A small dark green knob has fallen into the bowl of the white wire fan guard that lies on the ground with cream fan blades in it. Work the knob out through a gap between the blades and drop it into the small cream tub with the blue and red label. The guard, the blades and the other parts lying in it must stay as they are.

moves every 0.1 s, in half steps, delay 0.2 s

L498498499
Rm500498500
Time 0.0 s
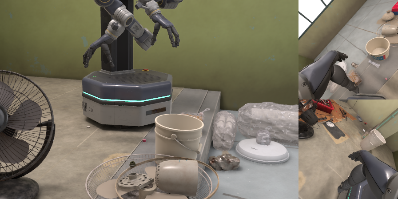C515 R446554614502600497400502501096t515488623i521606624m504606625r487607622l472604602e495531684 L518532638500600499415500552096t515512623i521394624m504394625r487393622l472396602e564457674

R497498501i498500500m500481499r500489501l500498501 L497498501
Ri496500500m500456485r500458494l502476507
Ri495500500m502444462r502436467l506446496
R497500501i496500500m502457456r503447447l507438468 L497498501
Rm502480467r502475452l504460454
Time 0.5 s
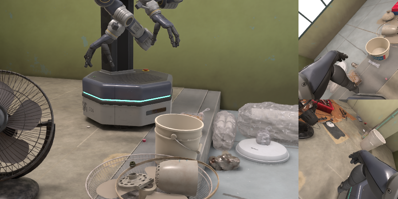C515 R446554614502600497400502500087t515488623i518605624m504575619r487580621l473591608e495531684 L518532638499600499415500552096t515512623i521394624m504394625r487393622l472396602e564456674

Rl502486464
Rm500498493r500500493l501500485
Rm500500495r500500498l501500497
R501504498l501500498 L500504500
R501518498r500500499e500518500 L500518500e505520503
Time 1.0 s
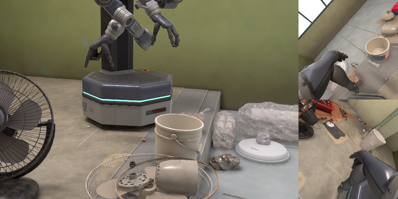C515 R446554614502600497400502500071t515488623i515605624m506543577r490540567l479538564e495531684 L517532639499600499415500552096t515512623i521394624m504394625r487393622l472396602e564456674

R500536500l500500498e500536500 L500536500e504538502
R497546501l500500498e499544502 L498546499e504548502
R497544501e499542502 L498544499e504546502
R498538499e501540498 L499536502e505540503
R500524500l500501499e504532495 L499522502e505530504
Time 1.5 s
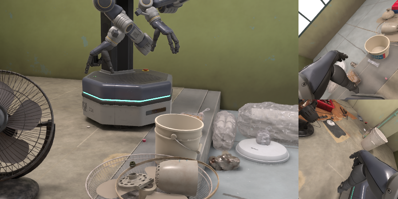C515 R446563614502600497400502500072t515488623i515605624m506544574r490540566l479538561e495537685 L518541638499600499415500552096t515512623i521394624m504394625r487393622l472396602e564463674

hold
L498498499
hold
hold
hold
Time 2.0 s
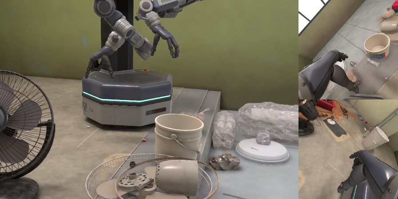C515 R446567614502600497400502501072t515488623i515605624m506544574r490540566l478539560e495543684 L518545638499600499414500552096t515512623i521394624m504394625r487393622l472396602e564469674

R503504488497496496500t500507502i500488502
R512510475494490495500t500512501i500483501
R519516460492484494500t500511501i500485501
R524522449490480493500t500511500i500489500
R529526439486476491500t500510500i500487500
R535528432483472490500t500512500i500488500
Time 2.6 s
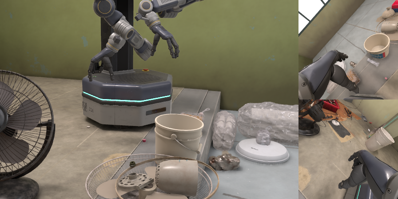C515 R449569608505600494400505494053t515498625i515590625m506544574r490540566l478539560e495544684 L518545638499600499415500552096t515512623i521394624m504394625r487393622l472396602e564469674

R534530428484472488500t500511500i500496500
R534532428484472488500t500510500i500496500
R534532428483472490500t500501500i500496500
R534534428483470490500t500510499i501484498m500500498r500501498l501500498
R534534428484470488500t500503500i500499500m501500500r500500499l501500500
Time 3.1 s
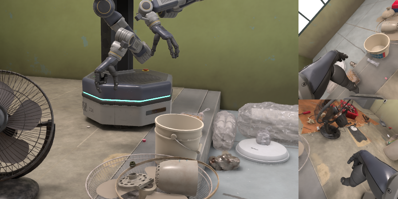C515 R458577590517597484406512468033t515513625i515578626m506544574r490540566l478539560e491548680 L518545638499600499415500552096t515512623i521394624m504394625r487393622l472396602e564469674

R534536428484472488500t500501500i499502500m500500501
R533536427484472488500t500499500i499507501r500500501
R532536429481472489500
R532538429481472489500t500501500
R532540429484470488500
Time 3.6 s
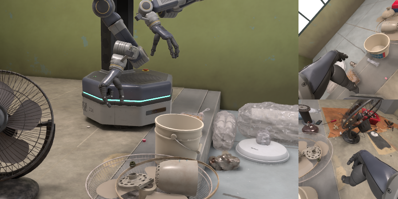C515 R469587570533592477419514443027t515517624i515574625m506544574r490540566l479539560e486553673 L518545638499600499415500552096t515512623i521394624m504394625r487393622l472396602e564469674

R532542429484470488500
R531544431483472490500
R530546432481472489500
R528550432482472487500
R527556433485474489500
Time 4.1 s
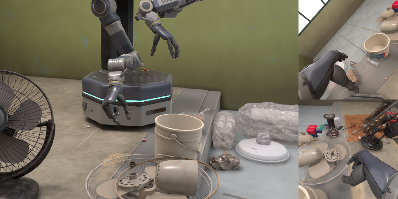C515 R478598550548584475439511421026t515518624i515575626m506544575r490540566l479539560e479558662 L518545638499600499415500552096t515512623i521394624m504394625r487393622l472396602e564469674

R525558439486480491500
R518554449491488496500
R513550460
R508538473
R505528485
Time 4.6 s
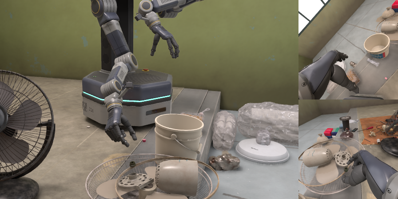C515 R486613534560576477458506410026t515518624i515575626m506544575r490540566l479539560e473557646 L518545638499600499415500552096t515512623i521394624m504394625r487393622l472396602e564469674

R501514494
hold
hold
hold
hold
hold
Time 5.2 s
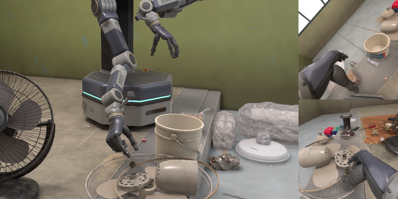C515 R487620530560576477458505409026t515518624i515575626m506544575r490540566l479539560e472555640 L518545638499600499415500552096t515512623i521394624m504394625r487393622l472396602e564469674

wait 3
R501506494498496499500
R502518487498492499500
R502528487499488497500
R501532489499484497500
R500530491
R498526495500494500500
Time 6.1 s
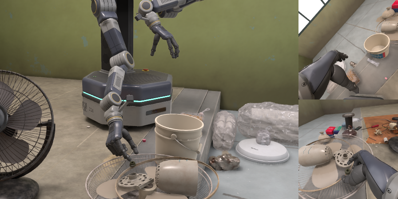C515 R488623528562576479463505407026t515518624i515575626m506544575r490540566l479539560e468554635 L518545638499600499415500552096t515512623i521394624m504394625r487393622l472396602e564469674

R501518498
R499512502
hold
R499500502
R500498500
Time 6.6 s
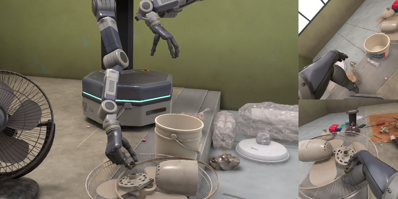C515 R488630527563575483469505405026t515518624i515575626m506544575r490540566l479539560e463551627 L518545638499600499415500552096t515512623i521394624m504394625r487393622l472396602e564469674

hold
hold
Rt500505500i500495500
Rt500512500i500487500
Rt500512500i500487500
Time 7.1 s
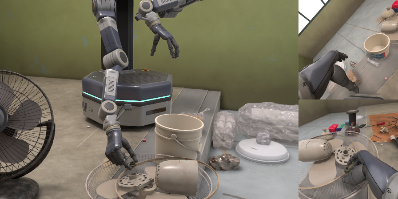C515 R488630527563575483469505405026t515518624i515575626m506544575r490540566l479539560e462551627 L518545638499600499415500552096t515512623i521394624m504394625r487393622l472396602e564469674

Rt500512500i501488500
Rt500504500
Rt500502499i501494498m500500499
Rt501509497i502488496m500500497r500500498l500500498
Rt501516495i502484494r500500497
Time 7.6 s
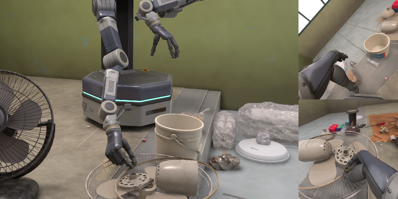C515 R488630527563575483469505405009t515529625i516563627m506544575r490540566l479539560e462551627 L518545638499600499415500552096t515512623i521394624m504394625r487393622l472396602e564469674

Rt502518494i502485494m500500497l501500497
Rt502519494i502483494m500500497r500500497
Rm500500497r500500497l501500497
Rm500500497
Rm500500497r500500497l500500498
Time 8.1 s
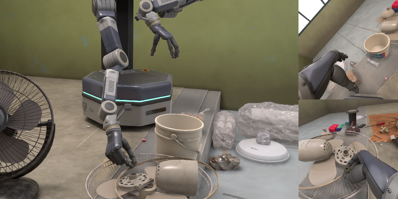C515 R488630527563575483469505405008t515529624i515561625m506544570r490540563l479539557e462551627 L518545638499600499415500552096t515512623i521394624m504394625r487393622l472396602e564469674

R499496502m500500497r500500497l500500498
R499484502
R500470500m500500497r500501497l500501498
R502452501
R506436505
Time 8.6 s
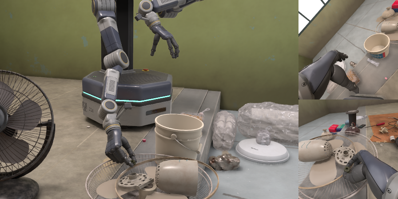C515 R488628527563576483469505405008t515530624i515561626m506544566r490540559l479540553e463552628 L518545638499600499415500552096t515512623i521394624m504394625r487393622l472396602e564469674

R520420514504502497500m500501498r500501499l500501499e536508540
R533412520509502495500e541502540
R544414528512504494500e540500537
R554422535513504495500m500500499r499501499l500501499
R565430540514502493500
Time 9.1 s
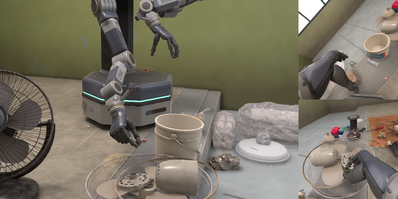C515 R493609530564575485467509406008t515530624i515561626m506545563r490541557l478541552e471555638 L518545638499600499415500552096t515512623i521394624m504394625r487393622l472396602e564469674

R571436543514502493500
R573444546512504493500
R577450548512504493500
R581460550514502493500
R582470550514502493500
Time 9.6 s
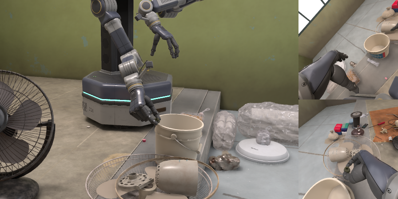C515 R511592542568573491464522409008t515530624i515561626m506545563r490542556l478542551e480554648 L518545638499600499415500552096t515512623i521394624m504394625r487393622l472396602e564469674

R583488553513504495500e531486528
R583504553513504495500e529486527
R579530549514502493500e519490520
R569554542512502493500e502502510
R551576533511502496500e487510498
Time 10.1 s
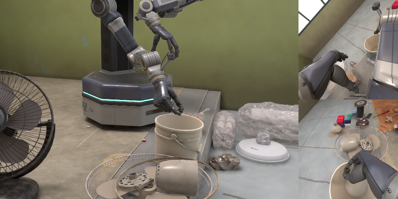C515 R534589556571570498463535414008t515530624i515561626m506545563r490542556l478542551e487551656 L518545638499600499415500552096t515512623i521394624m504394625r487393622l472396602e564469674

R533588524508502497500
R520582514
R510572507
R503554504
R499538502
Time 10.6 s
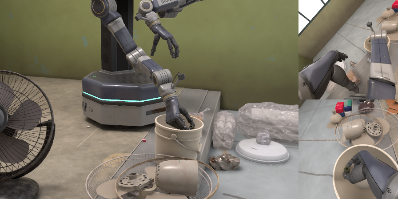C515 R545610563573568502463542417008t515530624i515561626m506545563r490542556l478542551e486552657 L518545638499600499415500552096t515512623i521394624m504394625r487393622l472396602e564469674

R500518500
hold
hold
R499498502
Rt501513497i502487496r500501500
R497500501t501505499i501495499
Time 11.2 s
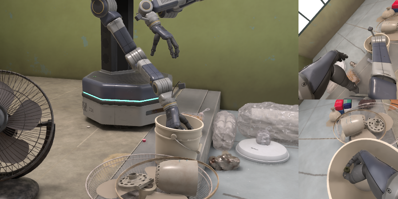C515 R545617563573568502463542417008t515530624i515561626m506545563r490542556l478542551e485552654 L518545638499600499415500552096t515512623i521394624m504394625r487393622l472396602e564469674

R497502501t500499500i500501500r500499500
R500500500t500498500i500502500r500499500
R500492500t500497500i500503500
R497482501t500496500i500504500
R496472505t500489500i500513500m500499505r500499502l500498503
R492456503t500481500i500520500m500499504r500499506l500499503
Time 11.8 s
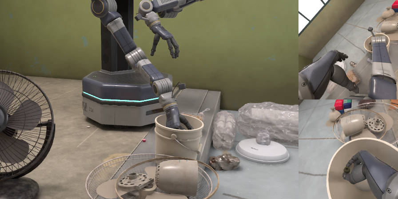C515 R545617563573568502463542417012t515527624i515564626m506545563r490542556l478542551e485552654 L518545638499600499415500552096t515512623i521394624m504394625r487393622l472396602e564469674

R489442504t500480500i500522499m500499508l500499504
R482428509t500486500m500499507l501499502
R476416513t500494500m500500506r500500502l501498504
R469412514m500500504r500500502
R465416517r500500502
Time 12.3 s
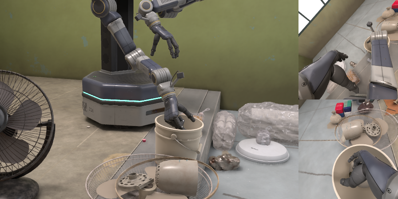C515 R543604565573568502463542417044t515506625i515587625m506543570r490541562l478541555e484554659 L518545638499600499415500552096t515512623i521394624m504394625r487393622l472396602e564469674

R465426517r500500502l500500502
R469440514r500500502e502498510
R475454510r500500502l500500502
R482468509
R490484506
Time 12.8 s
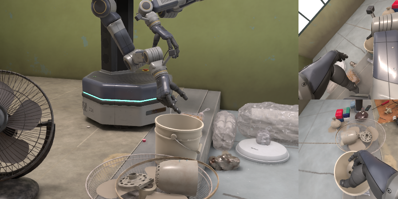C515 R534584569573568502463542417047t515504625i515590625m506543574r490540565l478539559e483555664 L518545638499600499415500552096t515512623i521394624m504394625r487393622l472396602e564469674

hold
R498498499
hold
hold
hold
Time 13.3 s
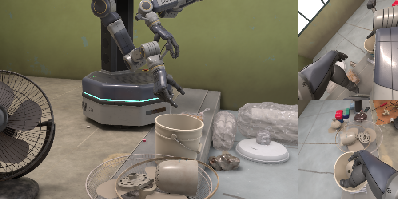C515 R532580570573568502463542417047t515504625i515590625m506543574r490540566l478539560e482555664 L518545638499600499415500552096t515512623i521394624m504394625r487393622l472396602e564469674

hold
hold
hold
hold
hold
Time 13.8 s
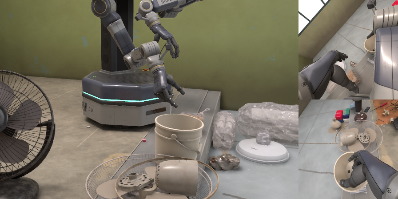C515 R532580570573568502463542417047t515504625i515590625m506543574r490540566l478539560e482555664 L518545638499600499415500552096t515512623i521394624m504394625r487393622l472396602e564469674

hold
hold
hold
hold
hold
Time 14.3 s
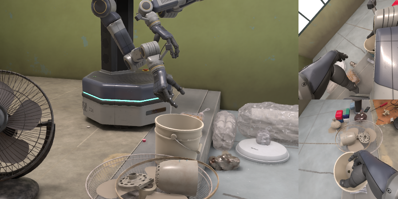C515 R532580570573568502463542417047t515504625i515590625m506543574r490540566l478539560e483555664 L518545638499600499415500552096t515512623i521394624m504394625r487393622l472396602e564469674

done
